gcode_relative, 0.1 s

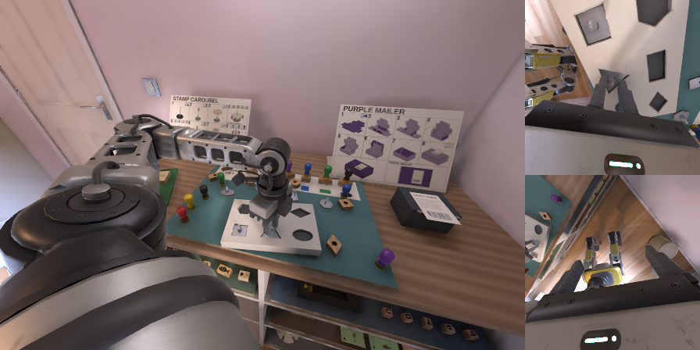R 301 -160 394, 0 0 -100, 0 -100 0, 110. L 306 282 64, 0 0 -100, 97 25 0, 22. Base. Head 50 35. Camera 97 67 438, 53 63 -57, 76 -64 0

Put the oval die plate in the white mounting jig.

T2 G91 G1 X0.6 Y11.3 Z12.7 A0.0 B-0.1 C-3.5 S21.7
